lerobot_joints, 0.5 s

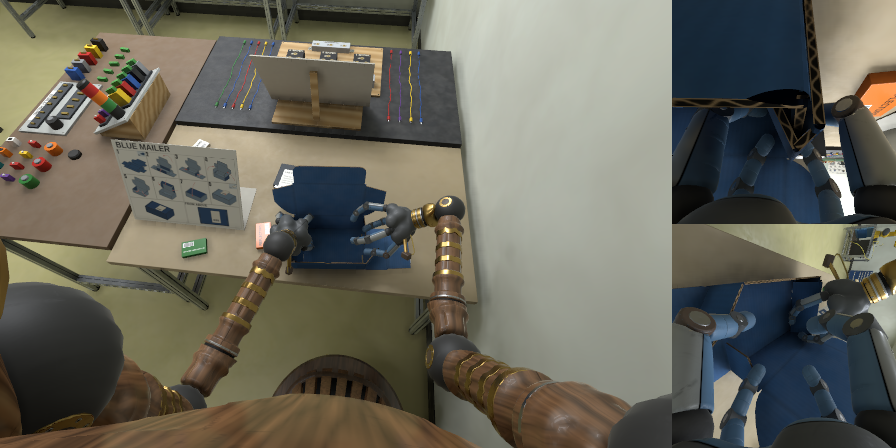R joints -22 12 26 76 51 -97 -55, 586 6 121, -11 83 -55, 63 48 61, 97, tips 0 -63 179, 53 0 179, 0 53 179, -51 -2 178. L joints -39 -15 26 101 -8 -51 -20, 608 231 50, 63 5 -78, -62 64 -46, 49, tips 0 35 179, 41 -2 179, 0 -33 178, -36 0 179. Torso joints 572. Base. Camera 96 11 1019, 49 8 -87, 16 -99 0
{"right_j1.pos": -21.8, "right_j2.pos": 12.0, "right_j3.pos": 25.7, "right_j4.pos": 76.0, "right_j5.pos": 51.0, "right_j6.pos": -97.0, "right_j7.pos": -55.4, "right_grip.pos": 49, "right_thumb_x.pos": 0.0, "right_thumb_y.pos": -63.0, "right_thumb_z.pos": 179.2, "right_index_x.pos": 53.3, "right_index_y.pos": 0.2, "right_index_z.pos": 179.1, "right_middle_x.pos": 0.1, "right_middle_y.pos": 53.2, "right_middle_z.pos": 178.7, "right_ring_x.pos": -51.1, "right_ring_y.pos": -2.1, "right_ring_z.pos": 177.7, "left_j1.pos": -38.9, "left_j2.pos": -14.9, "left_j3.pos": 26.4, "left_j4.pos": 101.2, "left_j5.pos": -7.6, "left_j6.pos": -51.1, "left_j7.pos": -20.3, "left_grip.pos": 25, "left_thumb_x.pos": 0.0, "left_thumb_y.pos": 35.0, "left_thumb_z.pos": 178.6, "left_index_x.pos": 40.9, "left_index_y.pos": -1.7, "left_index_z.pos": 178.9, "left_middle_x.pos": -0.1, "left_middle_y.pos": -33.1, "left_middle_z.pos": 178.2, "left_ring_x.pos": -36.3, "left_ring_y.pos": 0.1, "left_ring_z.pos": 178.5, "t1.pos": 571.6, "forward.pos": 0.0, "left.pos": 0.0, "turn_left.pos": 0.0}

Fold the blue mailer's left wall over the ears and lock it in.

{"right_j1.pos": -21.7, "right_j2.pos": 11.8, "right_j3.pos": 25.9, "right_j4.pos": 75.2, "right_j5.pos": 52.0, "right_j6.pos": -96.6, "right_j7.pos": -56.2, "right_grip.pos": 28, "right_thumb_x.pos": 0.0, "right_thumb_y.pos": -41.5, "right_thumb_z.pos": 174.1, "right_index_x.pos": 31.2, "right_index_y.pos": 0.2, "right_index_z.pos": 171.8, "right_middle_x.pos": 0.1, "right_middle_y.pos": 31.2, "right_middle_z.pos": 171.7, "right_ring_x.pos": -31.4, "right_ring_y.pos": 0.2, "right_ring_z.pos": 172.1, "left_j1.pos": -38.9, "left_j2.pos": -15.2, "left_j3.pos": 26.3, "left_j4.pos": 101.5, "left_j5.pos": -7.6, "left_j6.pos": -51.2, "left_j7.pos": -20.2, "left_grip.pos": 22, "left_thumb_x.pos": 0.0, "left_thumb_y.pos": 31.9, "left_thumb_z.pos": 177.2, "left_index_x.pos": 34.3, "left_index_y.pos": -0.7, "left_index_z.pos": 176.6, "left_middle_x.pos": -0.1, "left_middle_y.pos": -29.1, "left_middle_z.pos": 176.6, "left_ring_x.pos": -31.3, "left_ring_y.pos": 0.3, "left_ring_z.pos": 176.7, "t1.pos": 571.1, "forward.pos": 0.2, "left.pos": 0.2, "turn_left.pos": 0.0}
